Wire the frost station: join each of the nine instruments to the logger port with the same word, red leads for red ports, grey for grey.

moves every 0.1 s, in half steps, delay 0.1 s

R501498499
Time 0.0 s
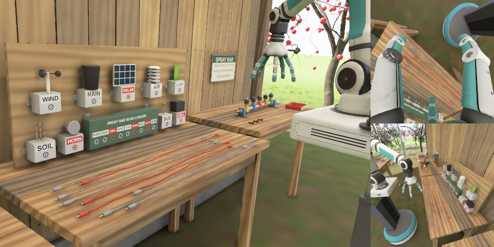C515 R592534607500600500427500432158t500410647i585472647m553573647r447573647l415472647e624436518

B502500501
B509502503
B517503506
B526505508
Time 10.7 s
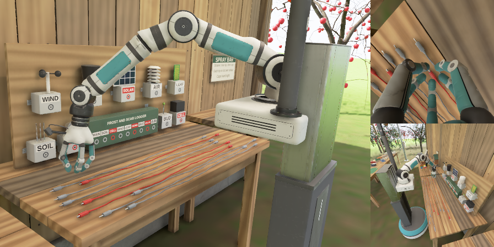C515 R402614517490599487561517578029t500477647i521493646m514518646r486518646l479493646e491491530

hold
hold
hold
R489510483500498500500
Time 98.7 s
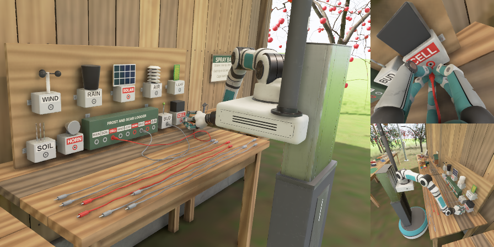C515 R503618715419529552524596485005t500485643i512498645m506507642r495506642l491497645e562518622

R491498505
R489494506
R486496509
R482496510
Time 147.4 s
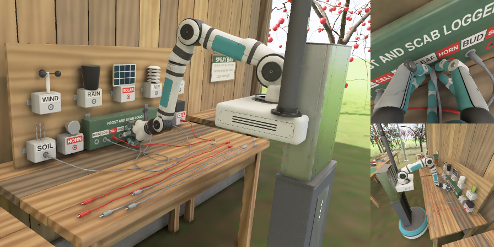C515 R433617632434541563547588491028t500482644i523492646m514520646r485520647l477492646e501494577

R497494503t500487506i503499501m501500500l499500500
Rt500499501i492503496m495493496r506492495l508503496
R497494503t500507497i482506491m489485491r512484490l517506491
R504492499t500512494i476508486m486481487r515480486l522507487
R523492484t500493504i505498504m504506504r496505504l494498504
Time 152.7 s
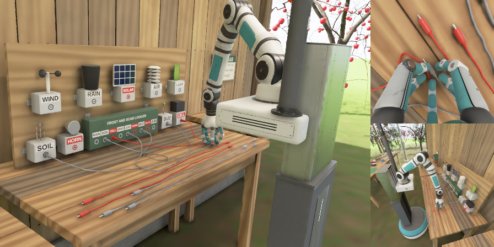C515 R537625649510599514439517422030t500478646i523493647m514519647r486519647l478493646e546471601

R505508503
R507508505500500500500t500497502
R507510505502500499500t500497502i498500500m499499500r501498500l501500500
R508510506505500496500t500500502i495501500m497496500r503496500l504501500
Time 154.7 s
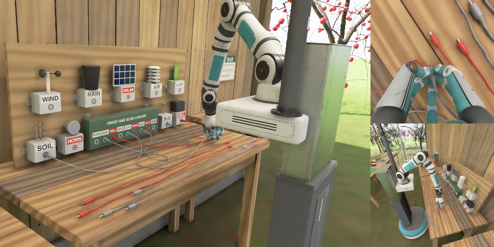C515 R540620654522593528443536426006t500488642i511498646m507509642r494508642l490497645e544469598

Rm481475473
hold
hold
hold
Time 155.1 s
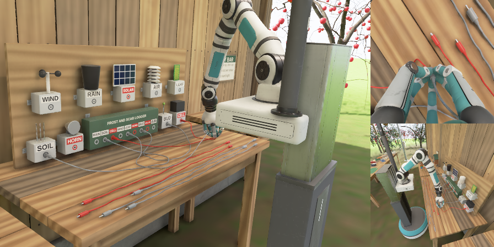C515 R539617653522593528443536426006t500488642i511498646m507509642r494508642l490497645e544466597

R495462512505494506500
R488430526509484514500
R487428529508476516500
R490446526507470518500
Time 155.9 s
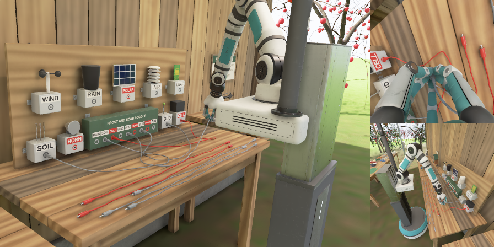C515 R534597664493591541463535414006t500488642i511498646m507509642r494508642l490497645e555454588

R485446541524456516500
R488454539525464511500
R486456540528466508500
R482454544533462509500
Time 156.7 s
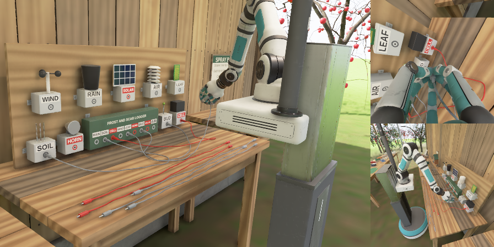C515 R524576685450563559509572431006t500488642i511498646m507509642r494508642l490497645e565453589

R460476549547464503500
R456482550549466503500
R451486548544472503500
R450490546535478502500
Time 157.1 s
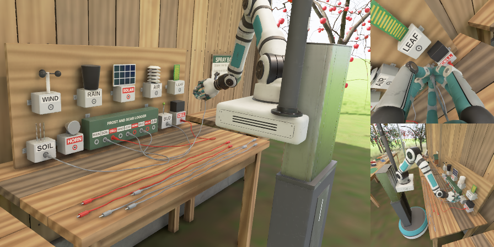C515 R514571696433541562522591464006t500488642i511498646m507509642r494508642l490497645e565461598

R454494538525484502500
R463498528514492501500
R477498516
R489496506501500502500
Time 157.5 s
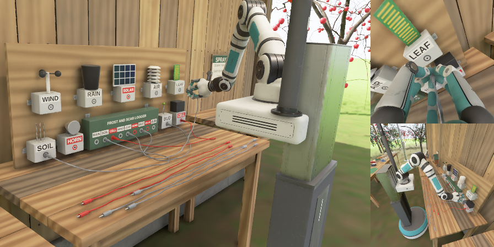C515 R505570704427531560524595481006t500488642i511498646m507509642r494508642l490497645e562470605

hold
R500498500
hold
hold
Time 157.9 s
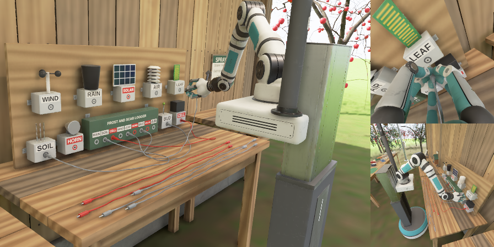C515 R504570705426530561524595481006t500488642i511498646m507509642r494508642l490497645e561471606

hold
hold
hold
hold
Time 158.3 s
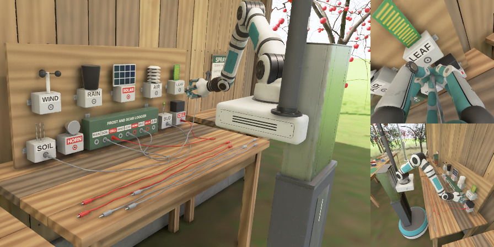C515 R504570705426530561524595481006t500488642i511498646m507509642r494508642l490497645e561471606

R502496496
hold
R500496497
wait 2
R500498497
R497498500
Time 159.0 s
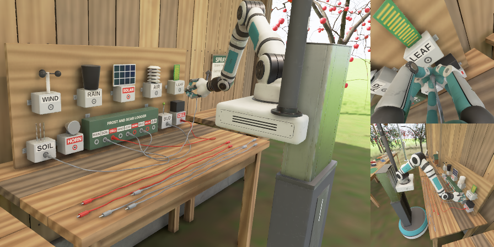C515 R504570705426531561524595481006t500488642i511498646m507509642r494508642l490497645e561471605

R493498501
R490498503501498502500
R491500505
R493500504
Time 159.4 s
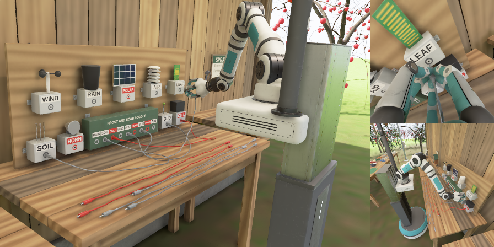C515 R502570706426530560523595481006t500488642i511498646m507509642r494508642l490497645e560471606

R493496504501498502500
R493496504
R493498504
R491498505
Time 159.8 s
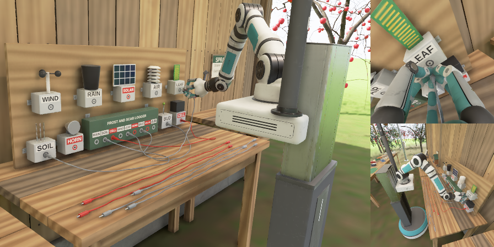C515 R500570707425529559523596482006t500488642i511498646m507509642r494508642l490497645e560473607

R491498505
R491498505
R493498504
R491496505
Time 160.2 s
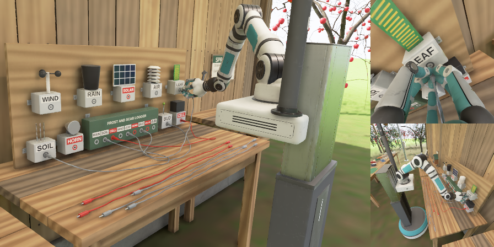C515 R498571709425529559523596482006t500488642i511498646m507509642r494508642l490497645e559474607

R489496506
R488496507
R489496506
R488496507
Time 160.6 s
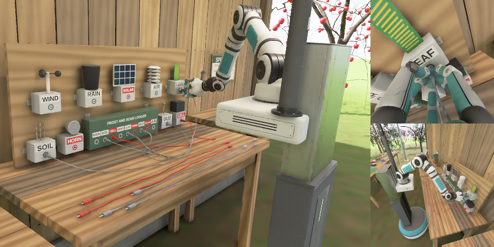C515 R497571710425529559523596482006t500488641i511498646m507509642r494508642l490498645e558475608

R485496510
R482496513
R482496513
R482496513
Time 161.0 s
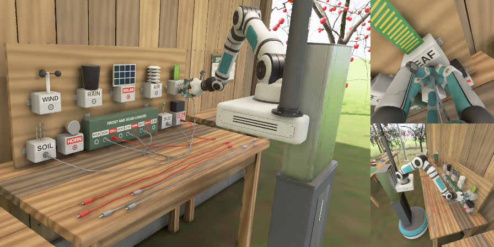C515 R496571711425529559523596482006t500489641i511498646m506509642r494509642l490498645e557476608

R479496515
R474496519
R471496521
R497500500
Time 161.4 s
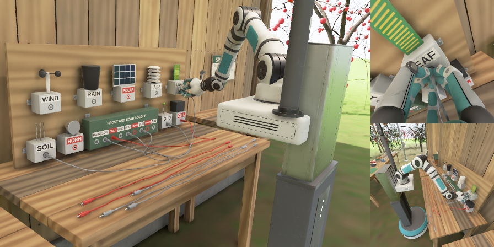C515 R495571711425530560523596481006t500489640i511499645m506510642r494509642l490499645e557476608

hold
R496500501500500500500
hold
hold
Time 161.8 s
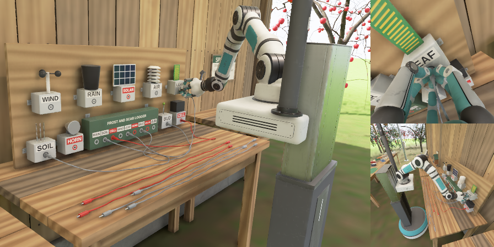C515 R496571711425529560523596482006t500489641i511499645m506509642r494509642l490499645e557476608

hold
R493496501t500509494i478506485m490485488r510485488l521505485
R494496499t500501500i499500500m500499500r500499500l501500500
Rt500499500i501500500m500501500r500501500l499500500
R497496500
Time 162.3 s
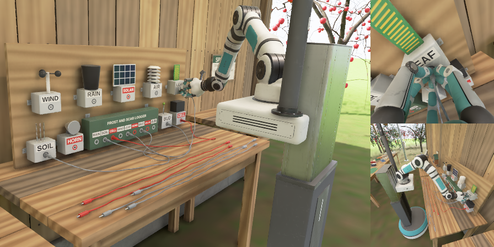C515 R496571711425529560523596482009t500488641i512499646m507511643r493510643l488498646e557475608

R499498498t500499500m500500499r500500499l500500499
R503498495t500499500i500499499l500500499
R519494482t500497500i501499499m501501499r499501499l498499499
R539490468500502500500
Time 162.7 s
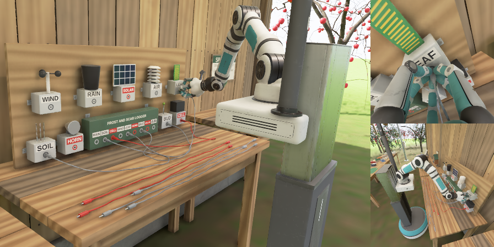C515 R496570710425529559523596482012t500486641i514498646m508512643r493511643l487498646e557475608

R555486454492508499500l499500500
R563484448480516498500t500499501i502499500m501501501r498502501l498499501
R570482440469526497500t500496504i505497501m503503503r496504503l494497502
R572484430461534496500t500495504i507496501m504505503r496506503l493496501
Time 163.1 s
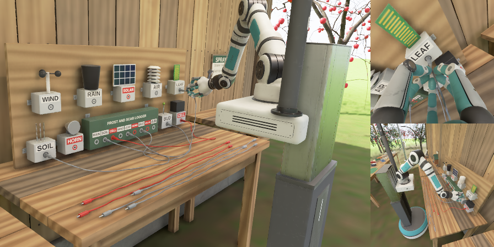C515 R508568701431536563521593470016t500484642i515497645m510513643r491513643l485497645e561466602

R562498425458538496500t500495504r496505503
R550516425456540497500
R541530424456540497500t500498501r499501501
R537538423456540497500i501499500m501501501
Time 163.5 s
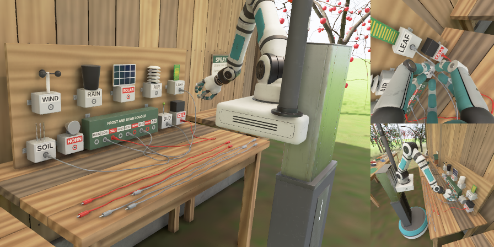C515 R521570685450557565509578438028t500478646i521494646m513518646r487518646l479493646e564452588

R534542422455542496500t500499500
R533544424456542494500
R531546425459542495500
R530548426461542493500
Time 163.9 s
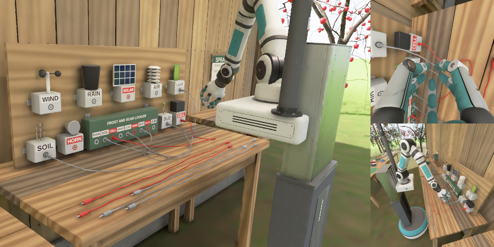C515 R529580668471578555488554417030t500477646i522493646m514519647r487518647l479493646e562447579

R529548432463542489500
R529550437464542488500
R528554446467540488500
R530556455470538489500
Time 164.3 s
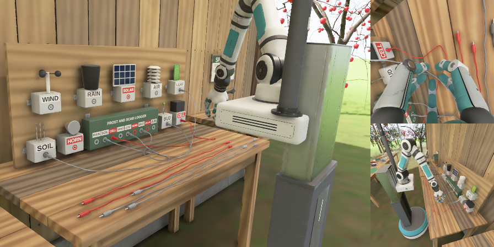C515 R536592653492592538462532413030t500477646i522493646m514519647r487518647l479493646e559447578

R532560463473536489500
R534564472474532488500
R531562484481524490500
R527554498486516493500
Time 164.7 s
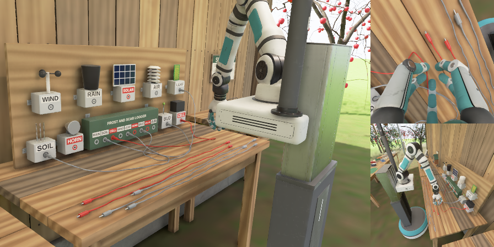C515 R543606645507598518443519420030t500477646i522493646m514519647r487518647l479493646e555453587

R521540506492510496500
R514528507
R508514504
R504504502
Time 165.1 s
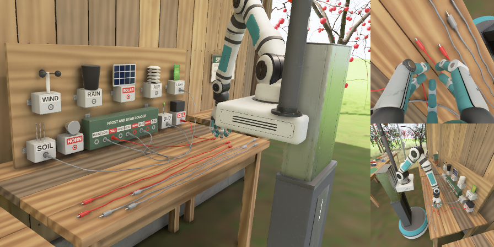C515 R547614646510599513438516423030t500477646i522493646m514519647r487518647l479493646e554460595

R501500502
hold
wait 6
R503498497
hold
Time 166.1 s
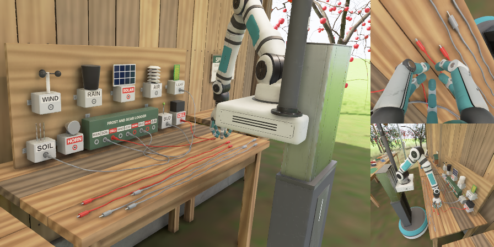C515 R547614647510599513439517423030t500477646i522493646m514519647r487518647l479493646e554461596

hold
hold
R517512517
R534524534
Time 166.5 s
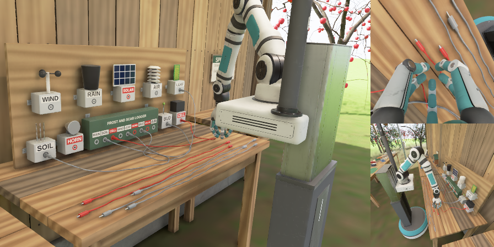C515 R548615647510599513439517423030t500477646i522493646m514519647r487518647l479493646e554461596

R540528539500498500500
R538526539
R529526528
R517524517
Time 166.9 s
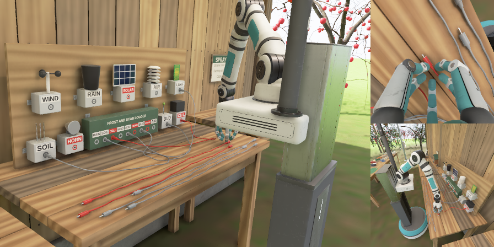C515 R556621656510599513439516422030t500477646i522493646m514519647r487518647l479493646e559467602

R505520506
R501516502
R502510499
R503510497
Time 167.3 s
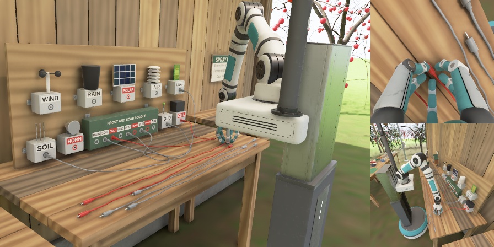C515 R557625658510599513439517422029t500478646i522493646m514519647r487518647l479493646e559471606

R504510499498500501500t500498501
R506510501t500497502
R507510502500500500500
R510510502502500499500t500496503i499500500m499499500r501499500l501500500
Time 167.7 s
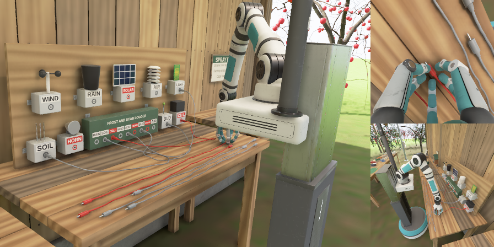C515 R558625659510598514440518422027t500480644i522493646m514519647r487518647l479493646e560472606

R510512502505500496500t500501502i496501500m497496500r503496500l504501500
R508508504506500495500t500498501
R508506504508500494500i496501500m498497500r502497500l504501500
R509504508509500492500i495501500m498497501r502497501l505501500
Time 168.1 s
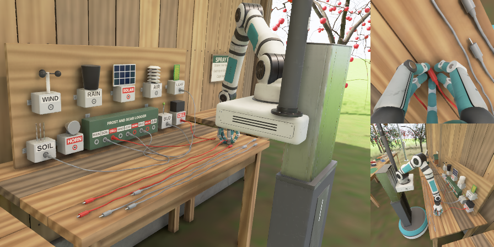C515 R559626660513597518440522423022t500478647i519494646m510514646r490514646l482494646e559473607

R508502506509500492500i496501500m502502501r499502501l504501500
R505500506508502494500i495502500l505502500
R504498505506500495500i495502500l505502500
R503494500i495502500l505502500
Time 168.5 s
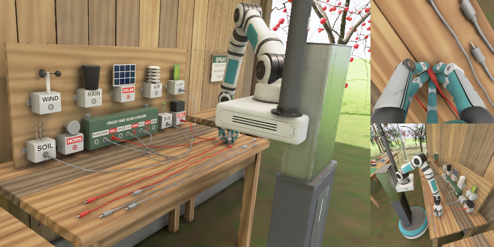C515 R560626661518596523441530425022t500476647i514495647m510514645r491513645l486496647e558473607

R502490499t500501499i499501499l502500499
R502488499t500513494i484505489m491488492r509487492l516505489
R502486499t500523486i470509475m482475479r518475479l530509475
R502484499t500528481i462511464m478470469r522470469l538511464
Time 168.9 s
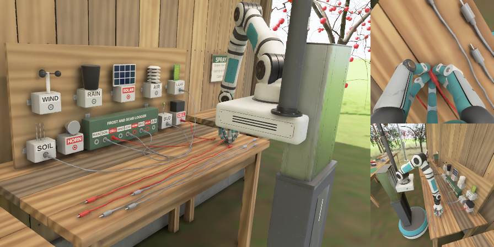C515 R561625662519595524442531425014t500482644i512498646m508511644r492511644l489498646e558472606

R502482499t500519487i462510464m483476476r517475475l538510463
R500478497m485478478r516477476
R499470496i464509466m485478479r515477477l536509466
R499464496i464509467
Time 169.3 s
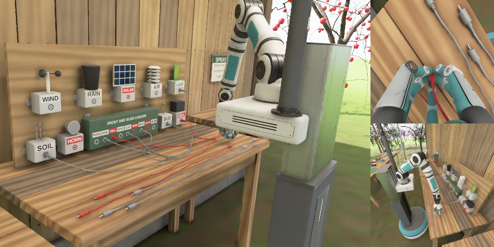C515 R561621662519595524442531425005t500486642i511498645m505508641r495507642l490498645e558469604

R499474496l537508466
hold
hold
hold
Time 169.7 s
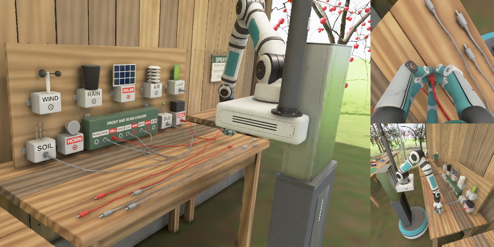C515 R560616661519595524442531425005t500486642i511498645m506507641r495507642l490498645e559466601

Ri463509466m485479480r516478478l537508465
R497492497
R484470493504494499500
R464450485506486495500i463508465r515478478l538508464
R440444472507472486500
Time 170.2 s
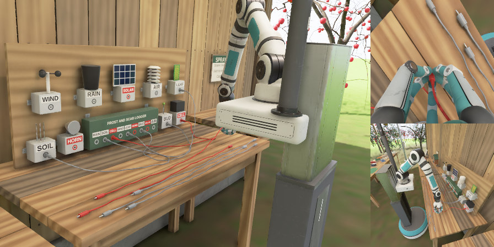C515 R559614661519595526443532424005t500486642i511498645m506507641r495507642l490497645e558464599

R423450463506458476500
R416464461508450472500t500519487m487479481l538508463
R417476460511448470500
R422484459514446470500
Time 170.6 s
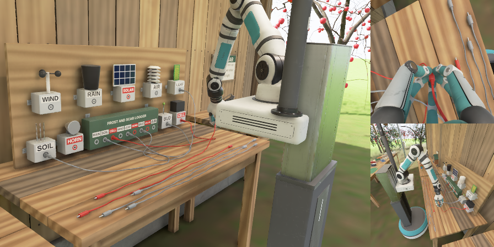C515 R543604654524590537472543414005t500486642i511498645m505507641r495507642l490497645e548457589

R422490459515446472500
R421496459516446476500i462508464m487480482r514478480l539507462
R423498460519446479500
R424500459520446483500
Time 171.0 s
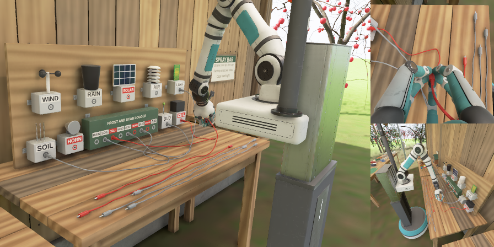C515 R525601646523579557518554418005t500486642i511498645m505507641r495507642l490497645e535457581

R423504457519446489500
R419506458519446495500
R418508461518446500500t500520486i462508463m488481483r513479480l539508461
R417510465518448506500
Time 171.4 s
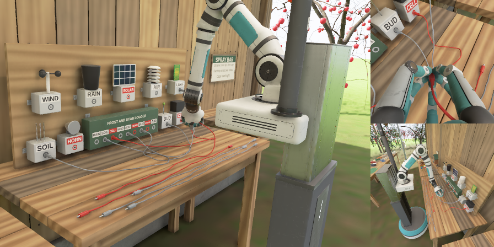C515 R507601638504567574553561441005t500486642i511497645m505507641r495507642l490497645e525461575

R412512469515450511500t500521485i464511467m483477475r517476474l536511466
R409514474512452518500
R407518481510454525500
R406522490507458530500
